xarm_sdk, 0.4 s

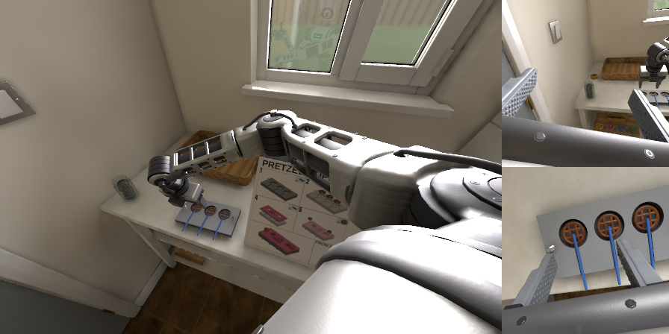R 507 -95 94, 17 -21 -96, -78 -62 0, 72. L 339 423 423, 77 -63 -7, -61 -71 -35, 110. Base. Head -36 42. Camera 108 -49 574, 60 -44 -67, -59 -81 0
right.set_servo_cartesian([507.2, -94.7, 94.5, -179.7, -15.8, -51.4])
right.set_gripper_position(553)
left.set_servo_cartesian([339.1, 423.3, 423.2, -101.1, -69.0, -118.9])
left.set_gripper_position(850)
base.move(0.0, 0.0, 0.0)
head.move(-36.1, 42.0)

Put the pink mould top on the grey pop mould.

right.set_servo_cartesian([525.9, -191.5, 122.5, -180.2, -16.7, -52.2])
left.set_servo_cartesian([339.1, 423.1, 423.3, -101.2, -69.0, -118.8])
